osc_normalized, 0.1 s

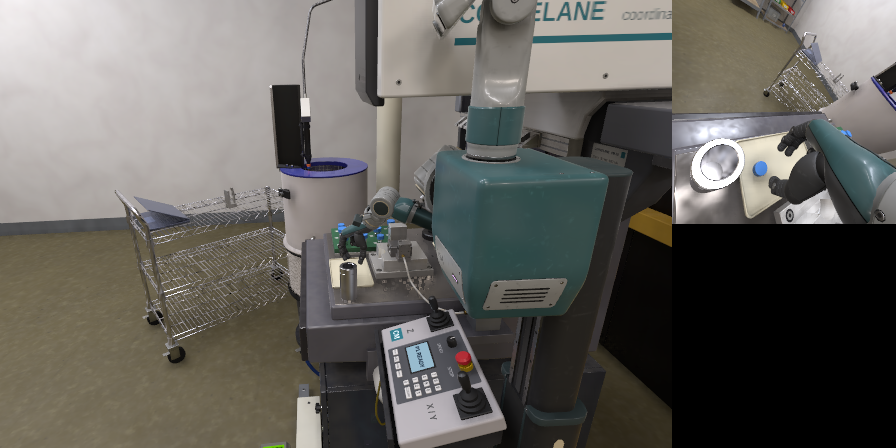R 217 -520 82, -1 0 -100, 73 -68 0, 38, tips 15 20 124, 23 73 125, 7 74 125, -10 40 66, -21 39 59. Base. Camera 293 559 610, -2 -93 -36, -100 3 -3

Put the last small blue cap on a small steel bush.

[-0.001, 0.012, -0.058, 0.000, 0.000, 0.000, 0.20, 0.000, 0.000, 0.000, 0.000, 0.000, 0.000, 0.000, 0.000, 0.000, 0.000, 0.000, 0.000, 0.000, 0.000, 0.000, 0.000, 0.000, 0.000]
